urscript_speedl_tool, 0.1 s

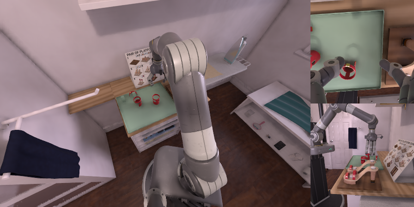R 23 604 626, 3 100 1, 94 -3 33, 74, tips 0 -50 176, 30 116 164, 0 48 178, -30 124 157. Camera 757, 0 82 57, 100 0 0

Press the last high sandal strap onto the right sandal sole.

speedl(in_tool([0.072, -0.285, 0.068, -0.02, -0.02, 0.09]), a=5)
rq_move(130)
set_thumb([0.000, 0.000, 0.000])
set_index([0.000, 0.000, 0.000])
set_middle([0.000, 0.000, 0.000])
set_ring([0.000, 0.000, 0.000])
